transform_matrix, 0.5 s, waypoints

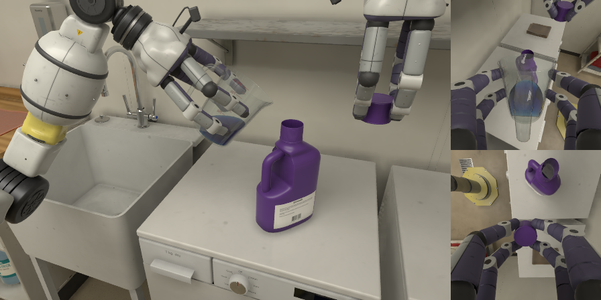R 770 -120 378, 0 0 -100, 99 13 0, 27, tips 30 -27 234, 29 26 234, -29 19 233, -29 -20 233. L 754 182 328, 37 -65 -67, -88 -48 -2, 106, tips 30 66 234, 29 -66 234, -29 -63 234, -29 63 234. Camera 151 -147 597, 76 43 -49, 48 -88 -2
right matrix: -0.134 0.991 -0.004 0.770 0.991 0.134 -0.002 -0.120 -0.001 -0.004 -1.000 0.378; gripper: 0.027; thumb: 0.030 -0.027 0.234; index: 0.029 0.026 0.234; middle: -0.029 0.019 0.233; ring: -0.029 -0.020 0.233
left matrix: 0.311 -0.877 0.367 0.754 -0.591 -0.480 -0.648 0.182 0.744 -0.016 -0.668 0.328; gripper: 0.106; thumb: 0.030 0.066 0.234; index: 0.029 -0.066 0.234; middle: -0.029 -0.063 0.234; ring: -0.029 0.063 0.234

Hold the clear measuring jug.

right matrix: -0.134 0.991 -0.001 0.770 0.991 0.134 0.001 -0.120 0.001 -0.001 -1.000 0.378; gripper: 0.012; thumb: 0.027 -0.002 0.224; index: 0.038 -0.011 0.216; middle: -0.022 0.000 0.225; ring: -0.020 0.001 0.224
left matrix: 0.382 -0.880 0.283 0.768 -0.739 -0.475 -0.477 0.155 0.554 -0.027 -0.832 0.333; gripper: 0.091; thumb: 0.029 0.053 0.233; index: 0.029 -0.044 0.232; middle: -0.029 -0.043 0.231; ring: -0.029 0.042 0.232
